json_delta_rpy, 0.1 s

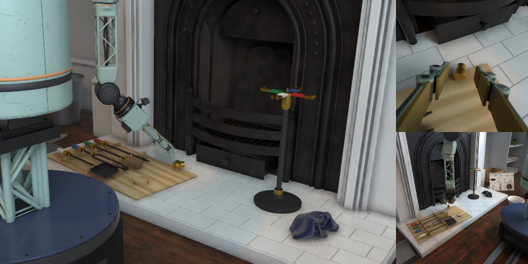R 815 177 155, 58 -41 -71, -58 -82 0, 55. Base. Camera -619 -953 794, 79 54 -30, 58 -82 3

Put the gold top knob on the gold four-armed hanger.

{"arm": {"position": {"x": 3.7, "y": -2.4, "z": -7.0}}}
